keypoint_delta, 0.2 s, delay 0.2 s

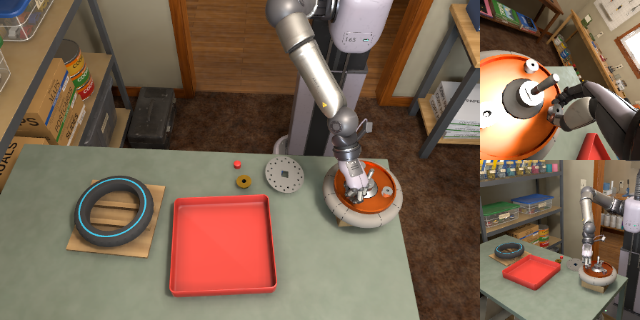R 282 862 515, 0 100 2, 38 2 -93, 16, tips 12 25 104, 20 52 105, 5 56 105, -8 34 48. Base. Camera 984, 0 81 58, 100 0 0

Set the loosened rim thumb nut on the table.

R495498500495501472507500523t500518494i498492498m500490496r499501499 B500500500
